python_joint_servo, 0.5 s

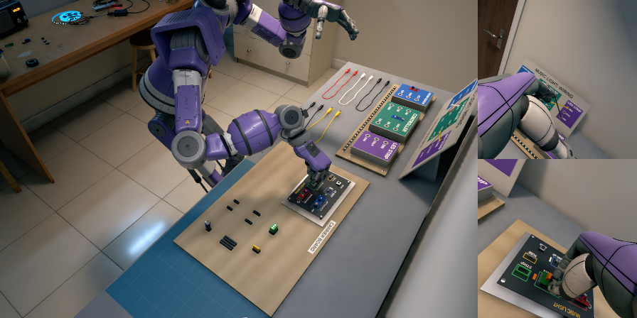R joints 40 56 -22 119 25 -84 63, 481 -329 54, 2 0 -100, 89 -46 2, 1, tips 15 36 124, 16 58 126, 6 45 62, -10 43 56. L joints 73 15 -25 139 28 -103 100, 475 2 364, 34 -81 -48, -92 -38 0, 96, tips 15 12 123, 21 -106 124, 4 -106 125, -13 -107 122. Torso joints 432. Base. Camera 476 -1101 864, -21 69 -70, 96 26 -4
right.servo_j([0.693, 0.975, -0.376, 2.085, 0.433, -1.467, 1.095])
right.gripper.move(0.001)
right.move_thumb(0.015, 0.036, 0.124)
right.move_index(0.016, 0.058, 0.126)
right.move_middle(0.006, 0.045, 0.062)
right.move_ring(-0.010, 0.043, 0.056)
left.servo_j([1.281, 0.269, -0.429, 2.432, 0.492, -1.792, 1.738])
left.gripper.move(0.096)
left.move_thumb(0.015, 0.012, 0.123)
left.move_index(0.021, -0.106, 0.124)
left.move_middle(0.004, -0.106, 0.125)
left.move_ring(-0.013, -0.107, 0.122)
torso.move(0.432)
base.move(0.000, 0.000, 0.000)

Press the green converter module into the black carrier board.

right.servo_j([0.694, 0.974, -0.377, 2.083, 0.435, -1.469, 1.094])
right.gripper.move(0.013)
right.move_thumb(0.015, 0.028, 0.124)
right.move_index(0.015, 0.066, 0.126)
right.move_middle(0.006, 0.045, 0.064)
right.move_ring(-0.010, 0.042, 0.061)
left.servo_j([1.279, 0.269, -0.429, 2.432, 0.491, -1.791, 1.737])
